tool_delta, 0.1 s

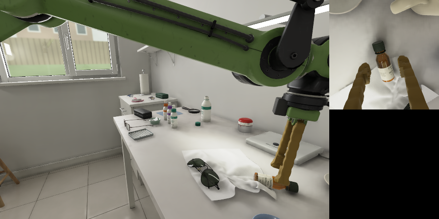R 269 238 320, -11 99 4, -47 -1 -88, 50. Camera 293, -1 24 97, 100 4 0

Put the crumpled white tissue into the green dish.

R497500502500491499500
